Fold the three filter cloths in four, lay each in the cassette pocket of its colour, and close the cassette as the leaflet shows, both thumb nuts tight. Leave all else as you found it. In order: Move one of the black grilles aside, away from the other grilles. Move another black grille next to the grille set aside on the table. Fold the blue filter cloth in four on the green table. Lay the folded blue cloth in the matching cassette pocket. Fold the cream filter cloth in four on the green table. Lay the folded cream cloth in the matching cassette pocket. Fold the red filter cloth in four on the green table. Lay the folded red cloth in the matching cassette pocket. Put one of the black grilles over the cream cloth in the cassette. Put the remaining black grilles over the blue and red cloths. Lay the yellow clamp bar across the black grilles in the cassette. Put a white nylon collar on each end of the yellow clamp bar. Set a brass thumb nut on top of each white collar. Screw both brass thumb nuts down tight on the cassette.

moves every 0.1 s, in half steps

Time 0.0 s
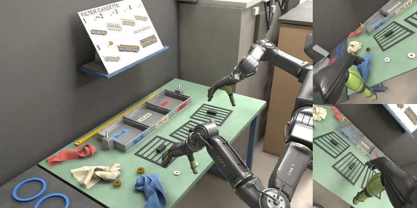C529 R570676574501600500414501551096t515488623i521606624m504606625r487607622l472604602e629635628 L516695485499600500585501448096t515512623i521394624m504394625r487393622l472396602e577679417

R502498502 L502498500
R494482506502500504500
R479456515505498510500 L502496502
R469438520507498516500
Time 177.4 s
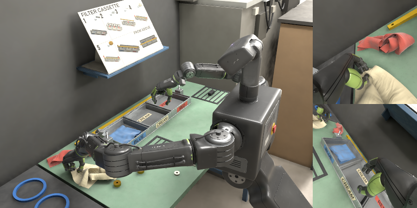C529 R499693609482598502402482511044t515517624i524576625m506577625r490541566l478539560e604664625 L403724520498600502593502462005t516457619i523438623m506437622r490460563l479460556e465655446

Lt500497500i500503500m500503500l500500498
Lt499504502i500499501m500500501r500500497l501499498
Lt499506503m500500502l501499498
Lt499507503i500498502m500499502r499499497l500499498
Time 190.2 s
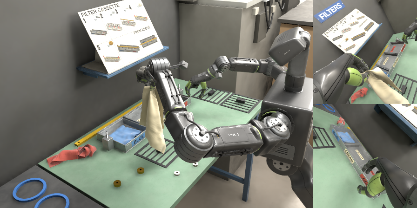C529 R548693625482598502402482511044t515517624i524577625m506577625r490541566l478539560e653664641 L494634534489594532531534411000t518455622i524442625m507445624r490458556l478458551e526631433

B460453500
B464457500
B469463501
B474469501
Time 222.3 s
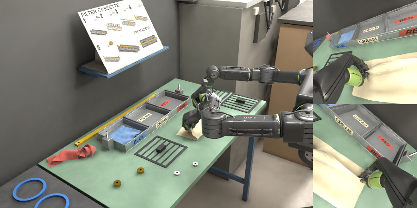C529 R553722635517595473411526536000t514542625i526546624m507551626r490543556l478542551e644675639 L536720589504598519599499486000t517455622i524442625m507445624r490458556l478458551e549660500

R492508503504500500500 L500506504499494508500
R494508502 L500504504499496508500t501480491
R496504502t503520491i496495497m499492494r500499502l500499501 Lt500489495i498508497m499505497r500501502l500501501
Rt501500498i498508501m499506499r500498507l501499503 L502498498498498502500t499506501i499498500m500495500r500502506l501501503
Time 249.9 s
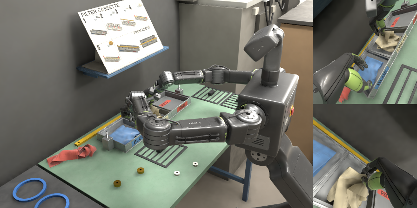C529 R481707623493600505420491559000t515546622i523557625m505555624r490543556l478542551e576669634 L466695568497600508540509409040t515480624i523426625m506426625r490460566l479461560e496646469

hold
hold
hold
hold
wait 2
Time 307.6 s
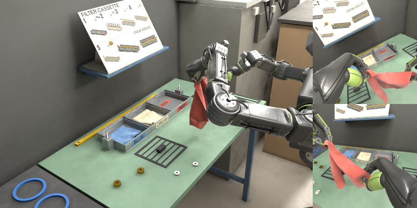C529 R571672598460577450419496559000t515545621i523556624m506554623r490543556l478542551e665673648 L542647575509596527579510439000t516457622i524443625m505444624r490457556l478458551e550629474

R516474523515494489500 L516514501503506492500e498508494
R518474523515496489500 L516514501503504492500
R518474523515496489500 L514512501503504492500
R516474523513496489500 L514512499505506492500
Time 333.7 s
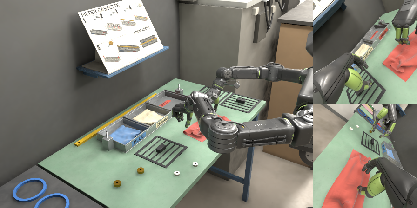C529 R562713605497600498425497434047t515516624i524578626m506578625r490540566l479539560e652674643 L525694564493599512548514414036t514479625i524428625m507428626r490460566l478461560e549647461

R485514483502472496500
R491506489502484498500
hold
hold
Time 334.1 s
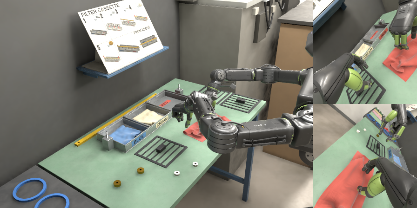C529 R560715603500600499434499425047t515516624i524578626m506578625r490540566l479539560e646674640 L524694564493599513548514414036t514479625i524428625m507428626r490460566l478461560e549647461

hold
hold
hold
R502500502
hold
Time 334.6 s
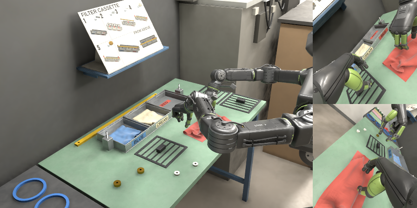C529 R560715603500600499434499425047t515516624i524578626m506578625r490540566l479539560e646674640 L524694564493599513548514414036t514479625i524428625m507428626r490460566l478461560e549647461

hold
hold
R500512496
R497528492
R497536492
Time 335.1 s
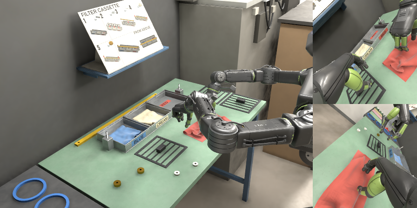C529 R559718603500600499434499425047t515516624i524578626m506578625r490540566l479539560e646676640 L525694564493599513548514414036t514479625i524428625m507428626r490460566l478461560e549647461

R497532492
R500524494
R502514498
R502508500
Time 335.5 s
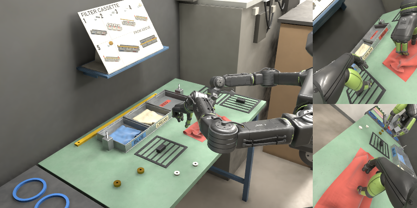C529 R559724602500600499434499425047t515516624i524578626m506578625r490540566l479539560e646679639 L525694564493599513548514414036t514479625i524428625m507428626r490460566l478461560e549647461

R502508500
R502508500
R502510500
hold
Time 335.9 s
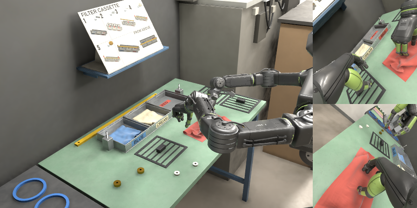C529 R559725601499600499434499425048t514515624i524578625m506578625r490540566l479539560e646679638 L525694564493599513548514414036t514479625i524428625m507428626r490460566l478461560e549647461

Rt501500501i500501500
Rm500501500
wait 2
Rt500501500
Rt500508499i500496500m500496500r500500499l500500499
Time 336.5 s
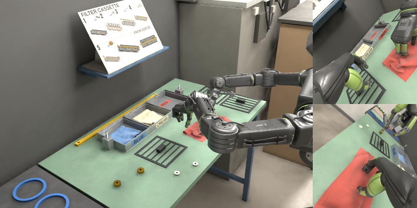C529 R558725602500600499434499425048t515515625i524578625m506578625r490540566l479539560e645679638 L525694564493599513548514414036t514479625i524428625m507428626r490460566l478461560e549647461

Rt501515498i499493499m500493499r500500497l501500497
Rt501519497i499490499m500491498
Rt501516497i499492499m500492498r500500497l501501497
Rt501507499r500500497l501501497
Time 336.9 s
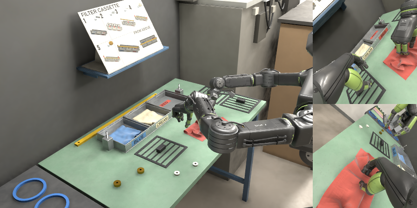C529 R558725601499600499434498425022t516532622i523569624m506569623r491540562l479539556e646679638 L525694564493599513548514414036t514479625i524428625m507428626r490460566l478461560e549647461

Rt500501500i500497500m500498500l500500498
Rt500496501i500499500m500501501r499500500l501500500
Rt499492502i501503501m500504502r500500502l500500502
Rt499489502i501505501m500505502l500499503
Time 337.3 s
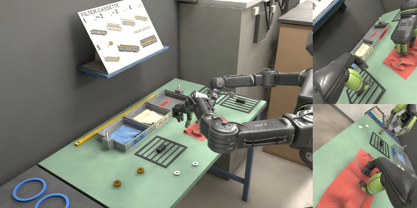C529 R558725601499600498434498425024t515530623i523569624m506570624r490540562l479539556e646680638 L525694564493599513548514414036t514479625i524428625m507428626r490460566l478461560e549647461

Rt499489502m500505501r500500502l500500502
Rt500489502i501505501m500504501r500500502l500500502
Ri500502501m500501501r500500502l500500502
Rr500500502
Rt500496501
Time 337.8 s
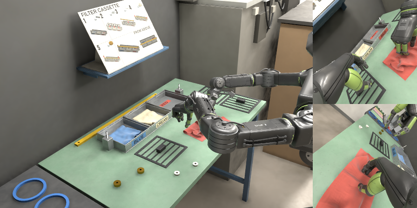C529 R558725601499600499434498425035t515523624i524573626m507573626r491540565l479539559e646679638 L525694564493599513548514414036t514479625i524428625m507428626r490460566l478461560e549647461

Rt501508499i500495499m500496499
Rt502518496i499491498m499492497r500500498l500500498
Rt502523494i499489497m499490496r500500497l501500497
Rt502520494i499490498m500491497
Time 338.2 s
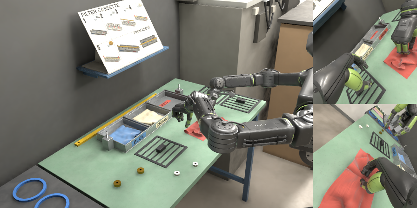C529 R558725601499600499434498425008t517541620i523563623m506564622r491540563l479539557e646679638 L525694564493599513548514414036t514479625i524428625m507428626r490460566l478461560e549647461

Rt501510497m500494499r500500497l501501497
Rt500500501i500498501m500498501r500500497
Rt499497502l500500498
Rt499495502i500500501m500500501r500500497l500500498
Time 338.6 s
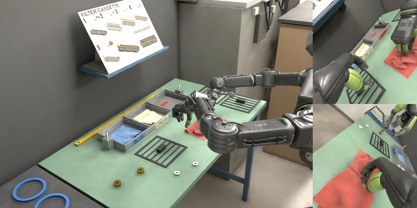C529 R558725601499600498434498425003t517543620i523561624m506561623r491540560l479540555e646680638 L525694564493599513548514414036t514479625i524428625m507428626r490460566l478461560e549647461

Rt499495502l500500498
Rt499494502i501501501m500501501r499501498l500501498
Rt499494502r499502500l500501500
Rt499494502i501502501m500502501r499502501l500501501
Rr500501502l500500502
Rt500495502r500500503l500499502
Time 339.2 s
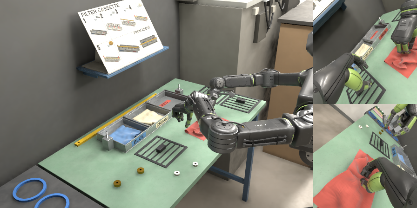C529 R558725601499600498434498425008t516538622i523561624m506562624r490541559l478541554e646680638 L525694564493599513548514414036t514479625i524428625m507428626r490460566l478461560e549647461

Rt500494502r500499503l501499503
Ri500502501r500499503
Rt500495502
Rt500500501i500499500m500499500
Rt500505499i500497499m500496499r500501498l500501498
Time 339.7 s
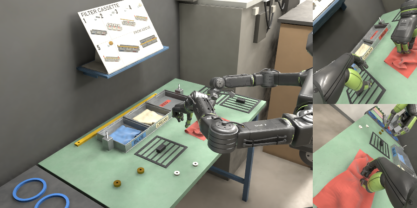C529 R558725601499600499434498425009t516538623i523561625m506563624r490540563l479540557e646679638 L525694564493599513548514414036t514479625i524428625m507428626r490460566l478461560e549647461

Rt501513496i499493498m500492498
Rt502520491i498489496m500489495r500500497l500500498
R504506500t502519492m500490496r500500497l500501498
Ri499489497l500501498
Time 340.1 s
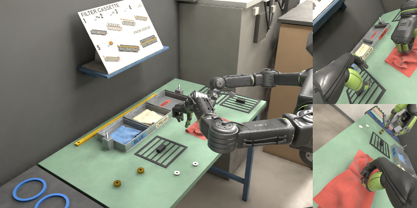C529 R558725601499600499434498425001t516543622i522559624m506558623r490541560l478540554e646679638 L525694564493599513548514414036t514479625i524428625m507428626r490460566l478461560e549647461

R504504502r500501497l500501498
Rt502519491i499488496m499490496l500501498
Rt502520491m499489496
Ri498488496r500501499
hold
Rt502521490i498487495r499501499
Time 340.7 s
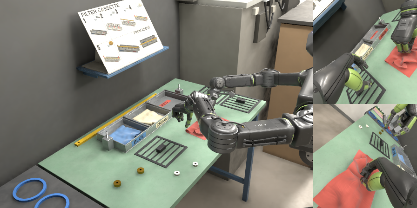C529 R558725601499600499434498425000t516542622i524558625m506557624r490542557l478542551e646679638 L525694564493599513548514414036t514479625i524428625m507428626r490460566l478461560e549647461

Rm499489495
R504500502e498492502
R504492502
R504486502t502522490
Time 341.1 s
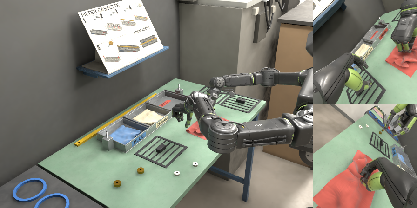C529 R558724602500600499434499425000t516542622i524558625m506557624r489543556l478542551e646678639 L524694564493599513548514414036t514479625i524428625m507428626r490460566l478461560e549647461

R504480500
R504466498i497487495
R502452498m499489494
R502446500
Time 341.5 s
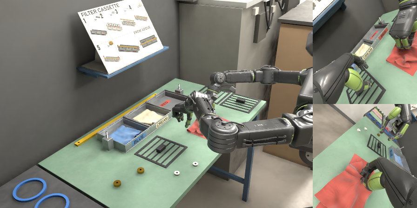C529 R559717602500600499434499425000t516543623i524558625m506557624r489543556l478542551e646675640 L525694564493599513548514414036t514479625i524428625m507428626r490460566l478461560e549647461

R502448500
R502464500
hold
hold
hold
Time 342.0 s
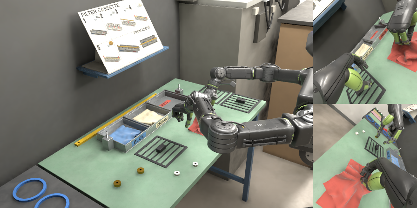C529 R559711602500600499434499425000t516543623i524558625m506557624r489543556l478542551e645672640 L524694564493599513548514414036t514479625i524428625m507428626r490460566l478461560e549647461

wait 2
R502494498
R502474498
R502452500
R502442500
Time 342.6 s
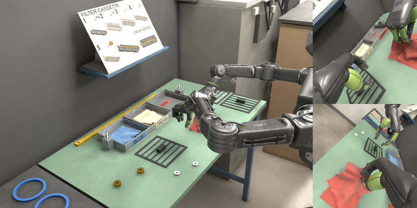C529 R559706602500600499434499425000t516543623i524558625m506557624r489543556l478542551e644670641 L525694564493599512548514414036t514479625i524428625m507428626r490460566l478461560e549647461

R502442500
R502442498
R502444500e490468501
R502460504500512500500
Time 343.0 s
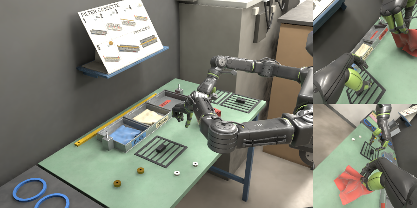C529 R559694602499600499434499425000t516543623i524558625m506557624r489543556l478542551e643664641 L525694564493599513548514414036t514479625i524428625m507428626r490460566l478461560e549647461

R505478508500526500500
R505486508500532502500
R503486510500532502500
R505486508498532502500
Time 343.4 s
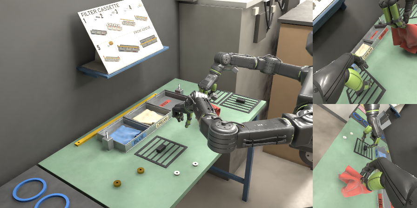C529 R559690603499600499420499440000t516543623i524558625m506557624r489543556l478542551e646662643 L525694564493599513548514414036t514479625i524428625m507428626r490460566l478461560e549647461

R505486508498532502500
R505486508500532500500
R503486508500530500500
R503486508500530502500
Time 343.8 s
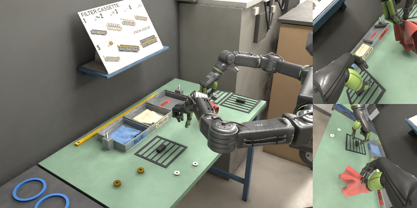C529 R559688605498600499408498461000t516543623i524558625m506557624r489543556l478542551e649660645 L525694564493599513548514414036t514479625i524428625m507428626r490460566l478461560e549647461

R503486508500532502500
R505484508500532500500e504480504
R505486508500532500500
R505486510500532502500
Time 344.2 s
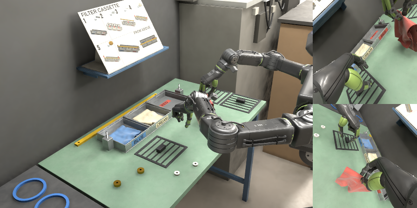C529 R560685607497600500401497484000t515543622i524558625m506557624r489543556l478542551e651657646 L525694564493599512548514414036t514479625i524428625m507428626r490460566l478461560e549647461

R505486508500532502500
R503486508500530500500
R502486506500528500500
R502490504500518500500
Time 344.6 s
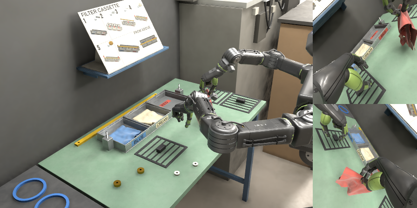C529 R560683609496600500400496507000t515543622i524558625m506557624r489543556l478542551e650655645 L525694564493599512548514414036t514479625i524428625m507428626r490460566l478461560e549647461

hold
hold
hold
hold
